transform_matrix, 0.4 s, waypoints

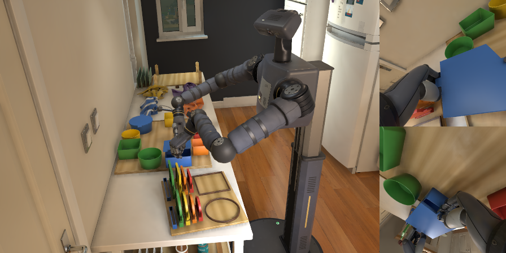R 513 -176 100, 6 99 -9, 0 -9 -100, 0, tips 16 43 123, 22 55 126, 4 55 126, -12 49 122, -27 51 109. L 517 -15 88, 0 0 -100, -99 -17 0, 0, tips 15 -50 120, 25 -52 125, 5 -39 118, -10 -43 56, -22 -42 51. Base. Camera 564 1279 894, -7 -89 -45, -99 11 -5
right matrix: 0.998 -0.004 0.061 0.513 -0.061 -0.090 0.994 -0.176 0.001 -0.996 -0.090 0.100; gripper: 0.000; thumb: 0.016 0.043 0.123; index: 0.022 0.055 0.126; middle: 0.004 0.055 0.126; ring: -0.012 0.049 0.122; little: -0.027 0.051 0.109
left matrix: 0.167 -0.986 -0.001 0.517 -0.986 -0.167 -0.001 -0.015 0.001 0.001 -1.000 0.088; gripper: 0.000; thumb: 0.015 -0.050 0.120; index: 0.025 -0.052 0.125; middle: 0.005 -0.039 0.118; ring: -0.010 -0.043 0.056; little: -0.022 -0.042 0.051
base: 0.000 0.000 0.000

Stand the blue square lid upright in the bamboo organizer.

right matrix: 0.998 -0.004 0.061 0.512 -0.061 -0.085 0.994 -0.175 0.002 -0.996 -0.086 0.103; thumb: 0.022 0.080 0.101; index: 0.019 0.031 0.113; middle: 0.005 0.038 0.116
left matrix: 0.165 -0.986 -0.001 0.517 -0.986 -0.165 -0.001 -0.014 0.001 0.001 -1.000 0.088; gripper: 0.027; thumb: 0.015 -0.018 0.123; index: 0.026 -0.074 0.124; middle: 0.005 -0.065 0.123; ring: -0.010 -0.042 0.060; little: -0.022 -0.041 0.054
